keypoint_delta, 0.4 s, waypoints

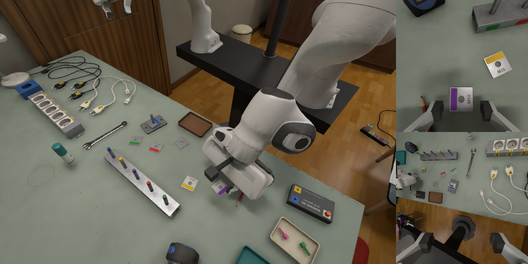R -259 209 691, 8 90 -44, -82 31 49, 80. L 65 505 247, -39 87 -31, -64 0 77, 52. Camera 539, -1 76 65, 100 1 0

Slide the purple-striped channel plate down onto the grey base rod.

R500500500 L500519500499500500499500500
